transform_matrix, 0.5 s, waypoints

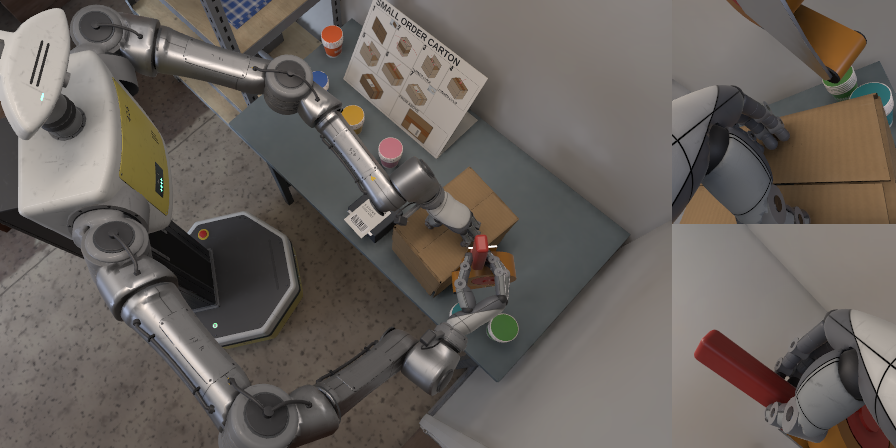R 736 -359 451, 23 97 -7, 96 -21 17, 16, tips 16 32 134, 25 64 135, 6 64 135, -12 64 131. L 743 -234 220, 2 -3 -100, -80 59 -3, 73, tips 11 -6 134, 25 -96 135, 6 -96 135, -11 -96 131. Base. Camera 477 -539 1374, 0 32 -95, 98 -21 -7
right matrix: -0.151 0.962 0.228 0.736 0.101 -0.215 0.971 -0.359 0.983 0.170 -0.065 0.451; gripper: 0.016; thumb: 0.016 0.032 0.134; index: 0.025 0.064 0.135; middle: 0.006 0.064 0.135; ring: -0.012 0.064 0.131
left matrix: -0.593 -0.805 0.017 0.743 -0.805 0.593 -0.027 -0.234 0.012 -0.029 -1.000 0.220; gripper: 0.073; thumb: 0.011 -0.006 0.134; index: 0.025 -0.096 0.135; middle: 0.006 -0.096 0.135; ring: -0.011 -0.096 0.131
base: 0.000 0.000 0.000

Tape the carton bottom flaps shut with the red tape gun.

right matrix: -0.153 0.961 0.228 0.736 0.102 -0.214 0.971 -0.357 0.983 0.172 -0.065 0.451; gripper: 0.001; thumb: 0.014 0.064 0.121; index: 0.022 0.045 0.127; middle: 0.006 0.055 0.131; ring: -0.011 0.059 0.129
left matrix: -0.589 -0.808 0.016 0.742 -0.808 0.589 -0.031 -0.233 0.016 -0.032 -0.999 0.211; gripper: 0.075; thumb: 0.012 -0.005 0.134; middle: 0.006 -0.096 0.136
